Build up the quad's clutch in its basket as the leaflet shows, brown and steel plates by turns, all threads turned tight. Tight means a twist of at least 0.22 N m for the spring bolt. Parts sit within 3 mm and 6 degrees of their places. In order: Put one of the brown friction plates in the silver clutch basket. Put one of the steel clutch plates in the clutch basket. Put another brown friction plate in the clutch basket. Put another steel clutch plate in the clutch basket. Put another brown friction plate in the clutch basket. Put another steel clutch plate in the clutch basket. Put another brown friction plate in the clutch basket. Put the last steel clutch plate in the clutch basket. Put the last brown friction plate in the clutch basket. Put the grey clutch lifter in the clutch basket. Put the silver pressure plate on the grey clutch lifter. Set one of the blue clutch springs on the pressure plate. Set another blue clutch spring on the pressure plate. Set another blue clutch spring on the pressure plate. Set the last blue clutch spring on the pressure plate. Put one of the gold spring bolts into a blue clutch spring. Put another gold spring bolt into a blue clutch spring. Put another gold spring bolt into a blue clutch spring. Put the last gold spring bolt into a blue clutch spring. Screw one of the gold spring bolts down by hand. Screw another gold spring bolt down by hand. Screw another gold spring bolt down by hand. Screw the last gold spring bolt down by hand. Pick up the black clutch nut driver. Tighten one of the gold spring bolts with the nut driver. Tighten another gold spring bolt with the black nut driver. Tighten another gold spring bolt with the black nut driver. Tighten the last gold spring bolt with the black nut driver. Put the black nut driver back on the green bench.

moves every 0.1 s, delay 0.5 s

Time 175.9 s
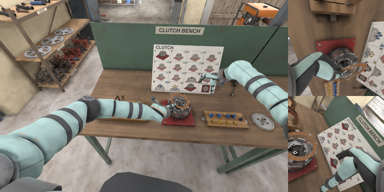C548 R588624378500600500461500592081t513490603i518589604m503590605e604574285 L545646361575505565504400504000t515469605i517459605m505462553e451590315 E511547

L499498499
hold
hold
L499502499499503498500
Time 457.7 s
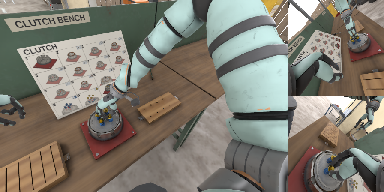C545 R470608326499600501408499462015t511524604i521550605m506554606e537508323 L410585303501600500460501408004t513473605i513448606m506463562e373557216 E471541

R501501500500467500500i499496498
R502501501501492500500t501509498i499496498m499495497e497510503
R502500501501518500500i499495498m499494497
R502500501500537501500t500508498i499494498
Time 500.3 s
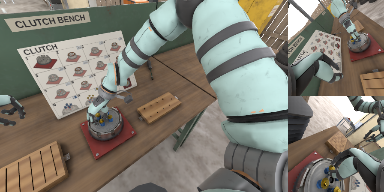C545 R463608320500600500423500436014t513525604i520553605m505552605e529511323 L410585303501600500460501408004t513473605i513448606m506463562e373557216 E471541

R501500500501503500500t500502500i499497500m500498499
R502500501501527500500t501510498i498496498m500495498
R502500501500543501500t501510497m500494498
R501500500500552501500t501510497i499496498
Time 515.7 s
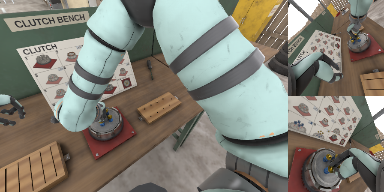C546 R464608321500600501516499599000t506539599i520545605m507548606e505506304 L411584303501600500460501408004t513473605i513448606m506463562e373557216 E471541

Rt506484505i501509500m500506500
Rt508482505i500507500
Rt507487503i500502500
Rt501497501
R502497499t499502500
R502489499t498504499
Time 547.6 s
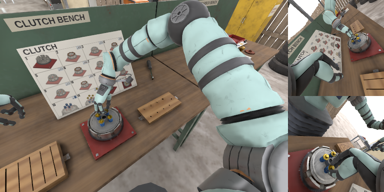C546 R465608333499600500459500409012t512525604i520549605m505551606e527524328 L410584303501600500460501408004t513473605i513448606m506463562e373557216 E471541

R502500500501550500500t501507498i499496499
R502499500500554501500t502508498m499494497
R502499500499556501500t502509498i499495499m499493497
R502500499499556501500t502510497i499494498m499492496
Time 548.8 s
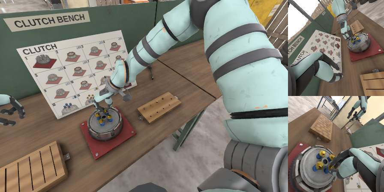C546 R465608333500600500400500495006t512529604i520547605m505549606e537511325 L410584303501600500460501408004t513473605i513448606m506463562e373557216 E471541

R502500498500553499500t504514495i499494497m499492496e472512494
R501500498500545499500t501505499i500498499m500497499
R501500497500534500500t499499500i500501500m500501500
R501500498500519500500t500498500i500501500m500502500
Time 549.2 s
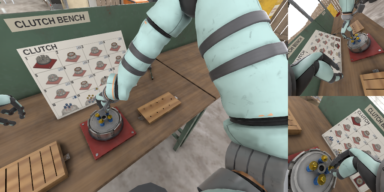C545 R465608334499600500430499571006t511529604i519546605m505549606e526505318 L410584303501600500460501408004t513473605i513448606m506463562e373557216 E471541

Rt500497500i499502500m500502500
R502500499500502500500t501497500i500503500m500502500
Rt500496500i500505500m500504500
R502499499500500500500i500505500m500504500
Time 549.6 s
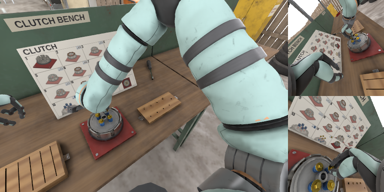C546 R465608334500600500498500600006t511529604i520547605m505549606e515509315 L410584303501600500460500408004t513473605i513448606m506463562e373557216 E471541

R502499499500490500500t500499500
R503499499500477500500
R503498500500464500500t501501500i500501500m500500499
R503498500499452500500t502501500
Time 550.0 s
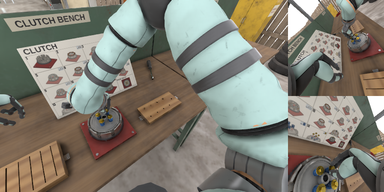C546 R465608334500600500515500599011t510526604i519548605m505551606e511509312 L410584303501600500460501408004t513473605i513448606m506463562e373557216 E471541

R502499500499447500500
R502499500500446501500i501501500e546512522
R502499500500446501500
R502499499500446500500
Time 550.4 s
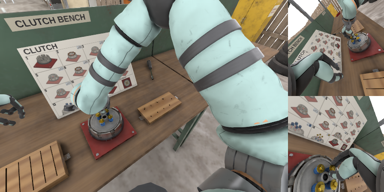C546 R466609333500600500498500600017t511524604i519553605m505555606e515509315 L411584303501600500460501408004t513473605i513448606m506463562e374557216 E471541

R501499499499445501500
R499498500499445501500m500499500e472487486
R499497500500446501500
R501498499500446500500t500499500m500498500e485518506
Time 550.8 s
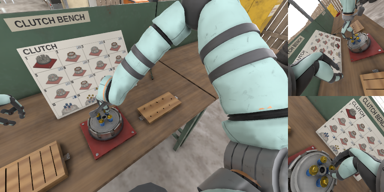C546 R465609333501600500429500570017t512525604i520554605m505555605e534512325 L410584303501600500460501408004t513473605i513448606m506463562e373557216 E471541

R502499499500446500500i500496500m500495500e495532516
R503500501500446499500e494539517
R503499502500446499500m500495500e486541513
R502499501500447499500i500496500m500495500
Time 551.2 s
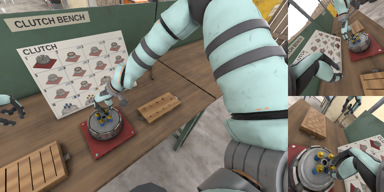C546 R465609333499600500400499494017t513524604i520554605m505555605e533509323 L410584303501600500460501408004t513473605i513448606m506463562e373557216 E471541

R501499500500455499500i500496500m500499499
R501500499500467500500i500496500
R502500499500490500500i500495500
R503500500501515500500
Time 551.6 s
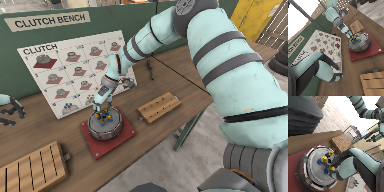C546 R465609333499600500438500421015t513524604i520552605m505551605e529520328 L410584303501600500460501408004t513473605i513448606m506463562e373557216 E471541

R503500501501536500500t500501500i499499500
R502500501500549500500t501506499i499498499m500497499
R501500500500554501500t501513496i498496497m500493497e534482505
R500500500500556501500t502518494i498492496m500490495
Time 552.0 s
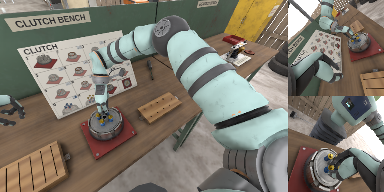C545 R466608333500600500501500400013t513524604i521548605m505550606e519530327 L411585303501600500460501408004t513473605i513448606m506463562e374557216 E471541

R500500501500556500500
R501499501500556500500
R501499500500556501500
R501499500499556501500
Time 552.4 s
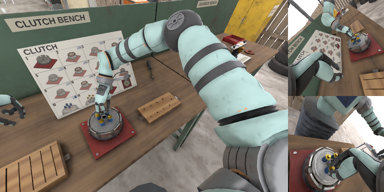C545 R465609333501600500457500409011t513525604i520546605m505551606e528526330 L411585303501600500460501408004t513473605i513448606m506463562e373557217 E471541

R501499501499555500500e475479480
R502499501500555500500
R502499501501555500500e471493484
R502499501501555499500e476504493
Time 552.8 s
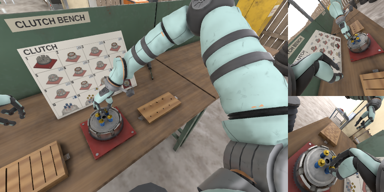C545 R465609333500600500404501471006t513529603i521546605m506551605e537515328 L410585303501600500460501408004t513473605i513448606m506463562e373557217 E471541

R502499500500555499500e478512499
R503500499499554499500t503516494i498492497m499489496e473512495
R503500499499546500500
R502499498500535500500
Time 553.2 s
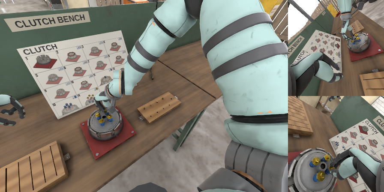C545 R465608334499600499414499552006t510529603i521545604m506551605e529505319 L410584303501600500460501408004t513473605i513448606m506463562e373557217 E471541

R502499498500521499500
hold
hold
Rt506511497i497493498m499490496
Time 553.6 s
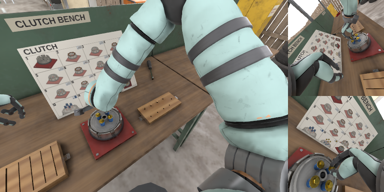C546 R465609334500600500481500598006t510529603i521545604m506550605e519508317 L411585303501600500460501408004t513473605i513448606m506463562e373557216 E471541

Rt503505499i499497499m499496498
Rt500499500i500501500m500501500
Rm500501500
Rt500498500i500502500m500502500
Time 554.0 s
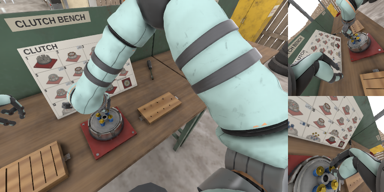C546 R466609334501600500516500599004t508530602i521544605m506551606e512509312 L411585303501600500460501408004t513473605i513448606m506463562e374557216 E471541

Rt500497500i500502500m500502500
Ri500503500m500503500
Rt500499500
Ri500503500
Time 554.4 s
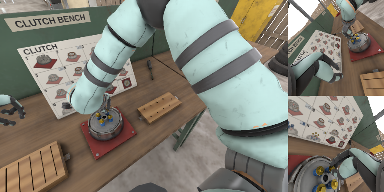C546 R466608333500600500516500599006t508530603i522545605m506552606e511509312 L411585303501600500460501408004t513473605i513448606m506463562e374557216 E471541

Rt500501500
Ri500502499
R501499499500490501500
R501499499500477501500i500499500
R502499499500463500500t502499501i500503501e537510529
R502499500500452500500t504498501i499503501m500500499
R502499501500447501500t504497501m500499499
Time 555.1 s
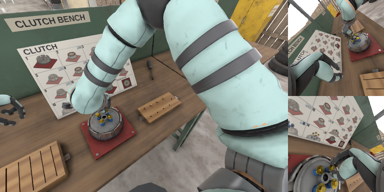C546 R466609333500600500515500599012t508527603i522549605m506555606e511509312 L411585303501600500460501408004t513473605i513448606m506463562e373557216 E471541

R502499500500446501500i499502500
R502498499500445500500t501499501
R501499499499445500500e515494500
R499499499499445501500
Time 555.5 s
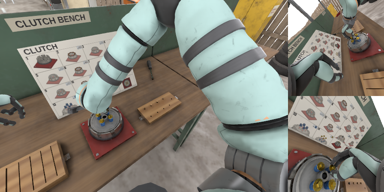C545 R466609333501600500482500598012t508528603i522550605m506555606e520510319 L411584303501600501460501408004t513473605i513448606m506463562e374557217 E471541

R499497499500445502500e464481481
R499496500500446501500e471498491
R501498499500446499500t501502500m499498500e484518506
R503500500500446499500t501501500i499496501m499495500e493531515
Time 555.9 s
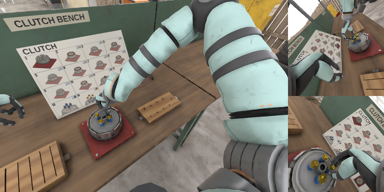C546 R465609333501600500416501554016t512525604i521554605m506554605e539515327 L410584303501600500460501408004t513473605i513448606m506463562e373557216 E471541

R503500501499446500500m500495500e494539517
R503500501500446499500i500495500m500495500e486541513
R502499500500447499500i500493500m500495500
R501499499500455500500t500507498i500496498m500497498
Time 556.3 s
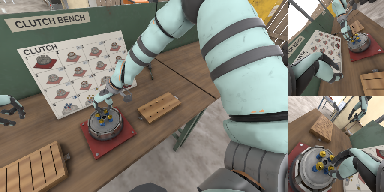C545 R465608333499600501404499473017t512524605i521554605m506554605e531510323 L410585303501600500460501408004t513473605i513448606m506463562e373557217 E471541

R501500499500466500500t501509497i499495498m500495497
R502500500500490500500t501509498i499496498m500495498e494511500
R502500500500516500500t501508498m500494498
R503500500500536500500t501509498i499495498
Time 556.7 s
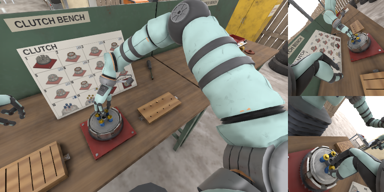C546 R465608333500600500456500410013t513525605i520551606m505551606e527524328 L410584303501600500460501408004t513473605i513448606m506463562e373557216 E471541

R502500500501548500500t502510497i499495498m500493496
R501500500501554501500t503509498i499496499m500493497
R500500500500556501500t503505499i499498500
R500500500499556501500
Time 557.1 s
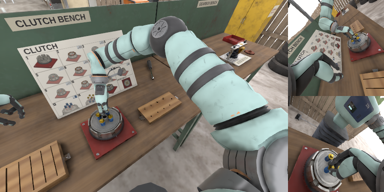C545 R466609334500600500501500400007t513529604i520548605m505550606e520530328 L411585303501600501460501408004t513473605i513448606m506463562e374557217 E471541

R501500500499556501500
R501500500499556500500t505507498i499498499m499493497
R501500499500556500500t506508498i499497499
R501500499500556500500t506510497m499492496
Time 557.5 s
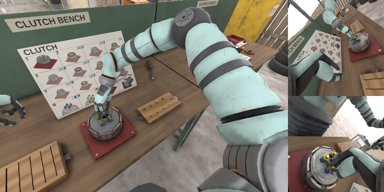C545 R465609334500600501440501420006t511530604i520547605m506551606e533525331 L410585303501600500460501408004t513473605i513448606m506463562e373557217 E471541

R501500500500556500500e465481475
R501500501501556500500t505511497i499496499m499491496e468492481
R502499500501556500500t507513496e473502489
R502500499500556500500t507514495i499496498m499491496e477510496
